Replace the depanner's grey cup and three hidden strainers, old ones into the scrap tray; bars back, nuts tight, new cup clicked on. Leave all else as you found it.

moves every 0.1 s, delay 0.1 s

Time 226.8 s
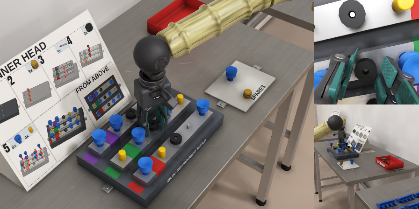C544 R502738468500600500426500433038e605665530

R500500499500447500500
R500500500500448500500e496517507
R500500500500448500500
R500500499500447500500e497515506
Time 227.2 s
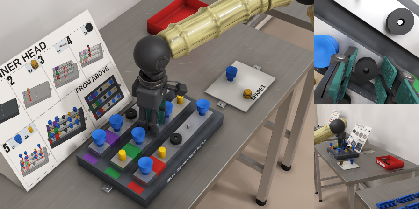C544 R502738468500600500485500401038e604672533

R500500499501447500500
R500500500501447500500e496514505
R500500500500448499500
R500500500500447499500e497514505
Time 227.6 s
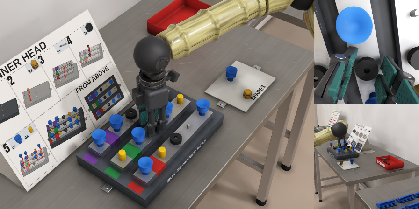C544 R502738468500600500568500427038e603677535

R500500499500447500500
R500500499500447500500e498513505
R500500500500447500500
R500501500500448500500e497514504
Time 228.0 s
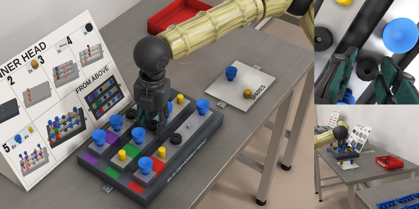C544 R502738468500600500599500487038e602683537

R500500500500448500500
R500500500500447500500e498511503
R500499499500447500500e497512503
R500500499500447499500
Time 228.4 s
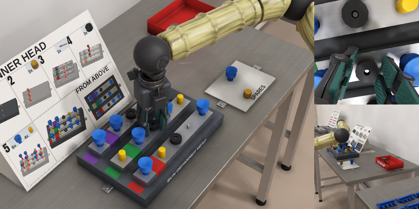C544 R502738468500600500572500569038e601688538

R500500500500447499500e497510502
R500500499500448500500
R500500499500462500500e498509502
R500500500500482500479
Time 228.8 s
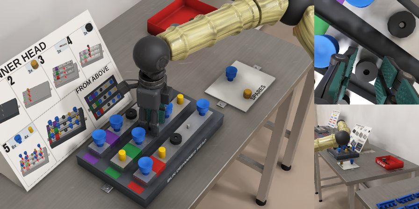C544 R502738468500600500510500600038e599692539

R500500500
hold
hold
hold
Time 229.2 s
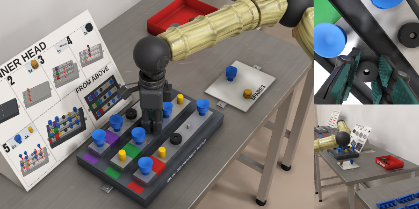C544 R502738468500600500506500600027e599692539

R500499500500514500500
R500499500500535500500
R500500500501549500500e502491498
R500500499501553500500
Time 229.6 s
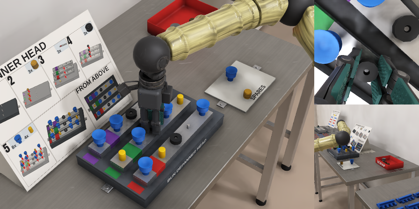C544 R502738468500600500538500592027e600689539

R500499499500553500500e503490498
R500499499500553500500
R500499499501553500500e501490497
R500499499501553500500
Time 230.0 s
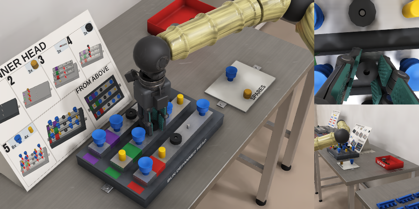C544 R502738468500600500593500537027e601685537

R500499499500552500500e503489497
R500499499500553500500
R500499499500553500500e502489496
R499499499500553500500
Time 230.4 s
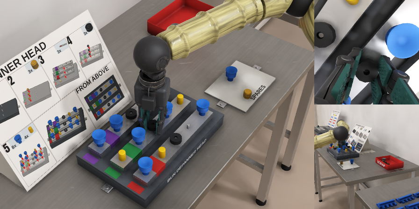C544 R502738468500600500592500460027e602680536

R499499499500553500500e502488496
R499499499501553501500e502488496
R499499499501553500500
R499499499501553500500e502486494
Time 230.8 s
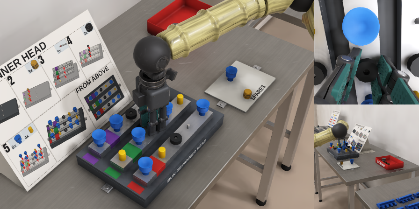C544 R503738468500600500535500406027e603674534

R499499499501552501500
R499499499501553501500e502486494
R499499499501553501500
R499499499501553500500e502484492
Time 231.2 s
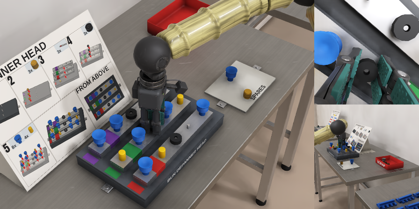C544 R503738468500600500458500409027e605668532

R499499499501553500500
R499499499501553500500e502483490
R499499499501553500500
R499499499501552500500e501481489
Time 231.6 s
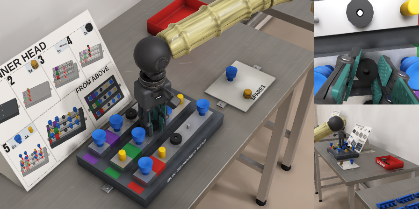C544 R503738468500600500406500466027e606661527

R499499499501553500500
R499499499500554500500e502480487
R499499499500547500500
R499499499500526500500
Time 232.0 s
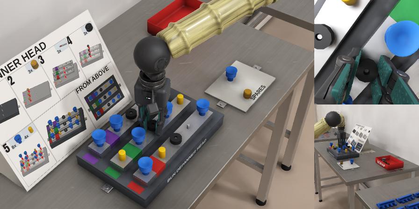C544 R502739468500600500410500543027e607653522

hold
hold
R499499499500499500511
hold
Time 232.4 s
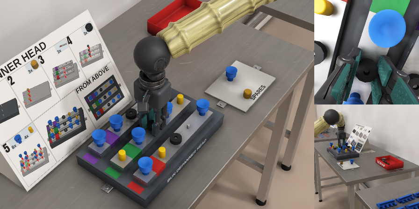C544 R502739468500600500417500555027e607652522

hold
hold
R500500500501499500500e499503502
R500500500501482500500e499510507
